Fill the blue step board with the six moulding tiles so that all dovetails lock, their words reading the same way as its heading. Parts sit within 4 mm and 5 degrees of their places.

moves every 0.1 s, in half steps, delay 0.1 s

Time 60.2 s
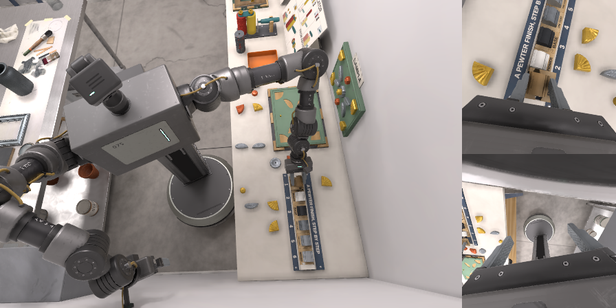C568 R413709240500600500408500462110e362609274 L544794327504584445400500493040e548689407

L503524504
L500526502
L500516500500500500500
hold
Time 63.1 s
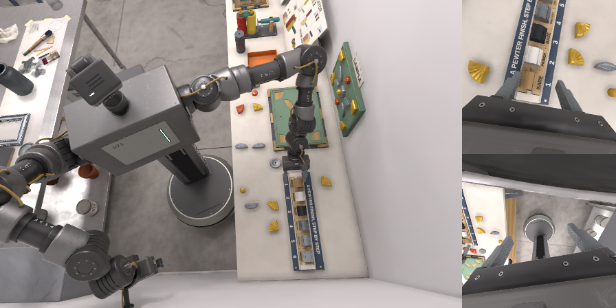C568 R413709240500600500408500462110e362609274 L539791329502584445400500497078e547688411

L436444516
L444450515
L461466510
L481484505
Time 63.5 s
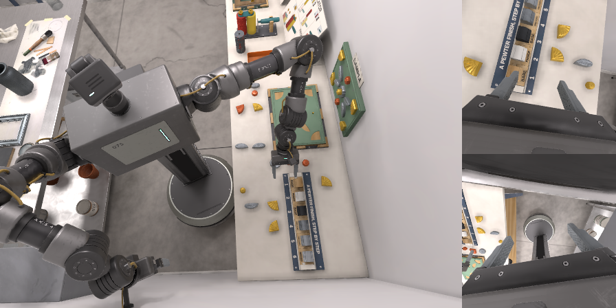C568 R413709240500600500408500462110e362609274 L527781332502584445400500497080e544686418

L496496501
hold
hold
hold
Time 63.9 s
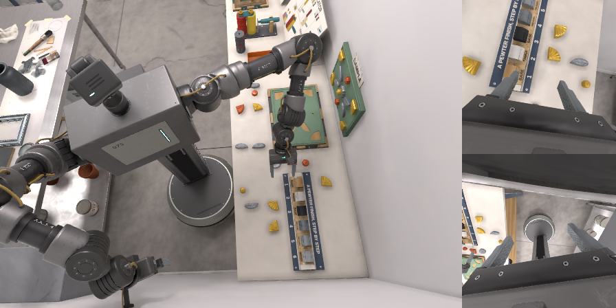C568 R413709240500600500408500462110e362609274 L526779332502584445400500497080e543685420

hold
hold
hold
hold
hold
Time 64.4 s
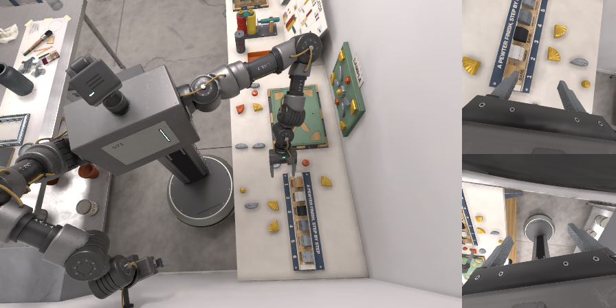C568 R413709240500600500408500462110e362609274 L526779332502584445400500497080e543685420

hold
hold
hold
hold
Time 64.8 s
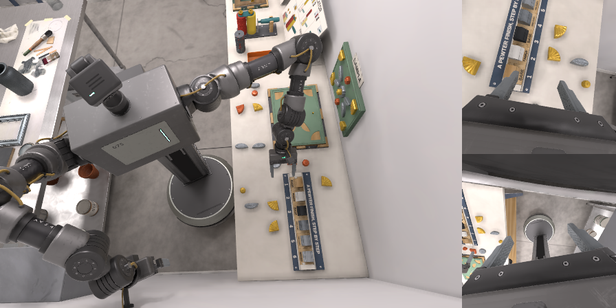C568 R413709240500600500408500462110e362609274 L526779332502584445400500497080e543685420

done
